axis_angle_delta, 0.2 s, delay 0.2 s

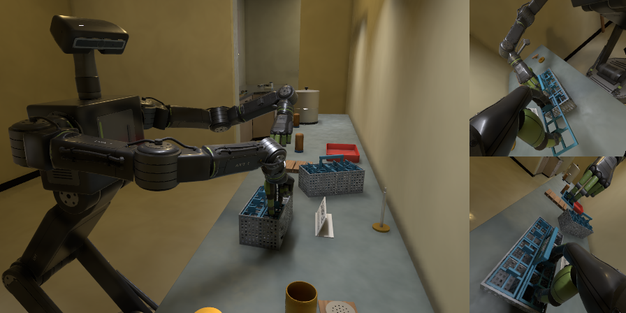R 548 98 111, 2 -2 -100, 7 100 -1, 53, tips 15 12 124, 23 80 125, 6 80 125, -10 43 56, -22 42 51. L 516 346 210, -1 0 -100, 6 100 0, 53, tips 16 -10 124, 24 -78 126, 6 -78 125, -10 -43 56, -22 -42 51. Base. Camera 684 -760 530, -27 92 -29, 96 28 -3

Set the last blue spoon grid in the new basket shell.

right position: 0.0 -0.1 -0.2; rotation: -0.93 0.38 0.00 0.5; gripper: 4.1; thumb: 0.0 -0.1 0.0; index: 0.0 0.1 0.0; middle: 0.0 0.1 0.0; ring: 0.0 0.0 0.0; little: 0.0 0.0 0.0
left position: 0.0 0.0 0.0; gripper: 3.9; thumb: 0.0 -2.4 -0.4; index: 0.0 1.2 -0.1; middle: -0.1 1.1 -0.2; ring: 0.0 0.0 0.0; little: 0.1 0.1 0.0
base: 0.0 0.0 0.0
